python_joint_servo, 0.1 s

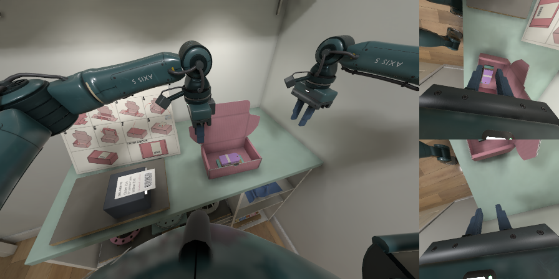R joints 116 55 -112 86 -76 90 -73, 501 -348 212, 0 0 -100, 98 19 0, 30. L joints 95 14 -81 90 -86 100 -3, 442 4 210, 0 1 -100, 98 18 0, 30. Torso joints 361. Base. Camera 112 -7 495, 73 -5 -68, -7 -100 0
right.servo_j([2.018, 0.957, -1.957, 1.499, -1.320, 1.577, -1.272])
right.gripper.move(0.030)
left.servo_j([1.652, 0.247, -1.414, 1.573, -1.495, 1.753, -0.047])
left.gripper.move(0.030)
torso.move(0.361)
base.move(0.000, 0.000, 0.000)

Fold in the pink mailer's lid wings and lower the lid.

right.servo_j([2.033, 0.844, -1.928, 1.489, -1.271, 1.595, -1.172])
left.servo_j([1.723, 0.265, -1.429, 1.492, -1.441, 1.769, -0.135])
torso.move(0.360)
